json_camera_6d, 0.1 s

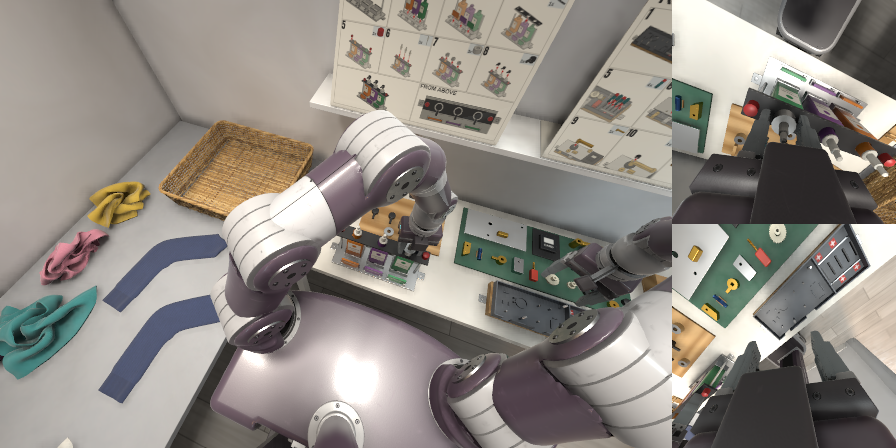R 524 140 619, 0 50 86, 59 70 -40, 74. L 202 67 740, 0 52 86, -99 -11 6, 39. Base. Camera 820, 0 -51 -86
{"right": {"position": [0.524, 0.140, 0.619], "rotation": [0.804, -0.511, 0.302, 0.594, 0.696, -0.404], "gripper": 0.074}, "left": {"position": [0.202, 0.067, 0.740], "rotation": [-0.129, 0.849, -0.512, -0.992, -0.111, 0.064], "gripper": 0.039}, "base": [0.000, 0.000, 0.000]}

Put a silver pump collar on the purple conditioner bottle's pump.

{"right": {"position": [0.524, 0.140, 0.619], "rotation": [0.804, -0.512, 0.302, 0.594, 0.696, -0.404], "gripper": 0.074}, "left": {"position": [0.201, 0.060, 0.729], "rotation": [-0.128, 0.849, -0.512, -0.992, -0.111, 0.064], "gripper": 0.039}, "base": [0.000, 0.000, 0.000]}
